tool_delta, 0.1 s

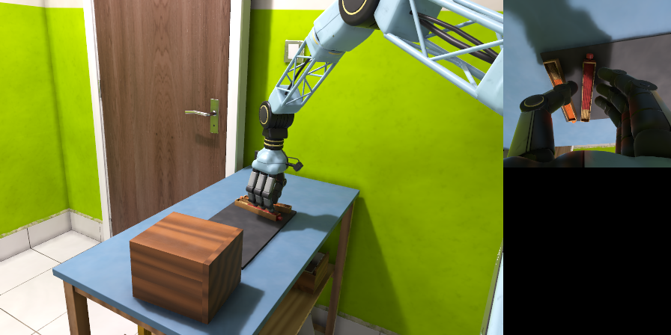R 80 471 1059, -1 100 0, -62 0 -79, 33, tips 0 -29 176, 30 27 178, 0 27 178, -30 27 178. Camera 1315, 2 32 95, 100 -5 0

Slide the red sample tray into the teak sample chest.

R507502501500500501501t500500500i500499500m500500500r500500500
